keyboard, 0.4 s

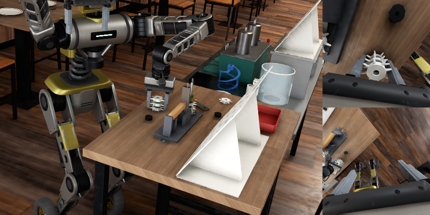R -188 376 1325, 0 100 0, -80 0 -60, 110. L 55 728 1572, -1 100 0, -99 -1 16, 53. Base. Camera 741, 4 42 91, 100 -10 0

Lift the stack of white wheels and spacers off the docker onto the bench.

L> z15
